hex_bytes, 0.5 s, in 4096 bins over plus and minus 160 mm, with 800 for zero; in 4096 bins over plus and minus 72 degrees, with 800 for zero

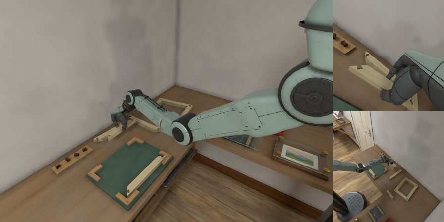R -264 641 826, 0 100 0, -81 0 58, 19, tips 20 28 149, 20 80 150, 8 53 76, -13 51 68. Base. Camera 720, 0 54 84, 100 -1 0

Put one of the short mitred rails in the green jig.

8144BB7E58087FB4DEF5580080080080080080080080080080080C801800800800
